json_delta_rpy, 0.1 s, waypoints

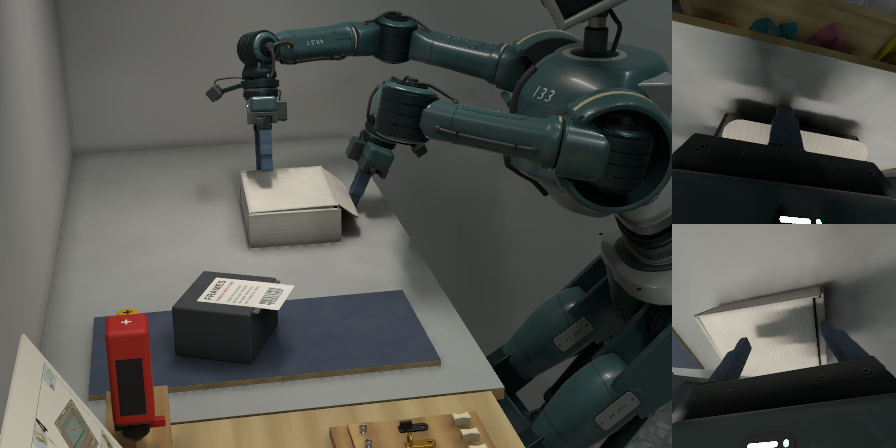R 574 -153 887, -2 29 -96, 12 -95 -29, 98. L 415 -134 819, 40 4 -92, -11 99 0, 0. Base. Camera 495 1671 1505, -3 -93 -38, -100 3 -1

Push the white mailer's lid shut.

{"right": {"position": {"x": -0.1, "y": 0.2, "z": -10.9}, "rotation": {"roll": 1.1, "pitch": 0.6, "yaw": 0.2}, "grip": 0.91}, "left": {"position": {"x": 3.1, "y": -0.1, "z": -0.2}, "rotation": {"roll": 0.0, "pitch": 0.1, "yaw": 0.1}}, "base": {"forward": 0.1, "left": 0.0, "turn_left": 0.0}}
